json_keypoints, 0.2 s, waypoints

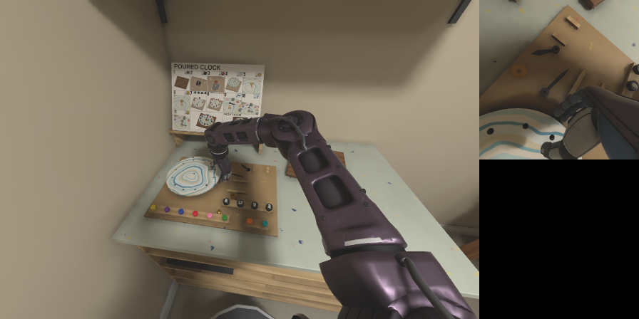R 605 -80 53, 33 48 -81, -42 -70 -58, 40, tips 12 13 104, 18 66 105, 3 66 105, -11 66 102, -23 68 92. Base. Head -18 41. Camera 132 -27 531, 72 -23 -66, -30 -95 0
{"arm": {"points": [565.2, -137.9, 150.4, 617.9, -59.5, 70.6, 592.8, -101.2, 35.6], "thumb": [12.4, 13.1, 104.4], "index": [17.6, 65.5, 105.3], "middle": [3.3, 65.6, 105.4], "ring": [-10.5, 66.1, 102.3], "little": [-22.9, 68.0, 92.0]}, "base": [0.0, 0.0, 0.000], "head": [-0.307, 0.719]}

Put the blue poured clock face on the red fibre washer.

{"arm": {"points": [566.0, -137.9, 143.6, 618.3, -59.1, 63.9, 593.3, -101.0, 28.7], "thumb": [11.9, 13.0, 104.4], "middle": [3.3, 65.7, 105.3], "ring": [-10.5, 65.9, 102.2], "little": [-22.7, 67.8, 92.0]}, "base": [-0.1, -0.1, 0.000], "head": [-0.304, 0.719]}
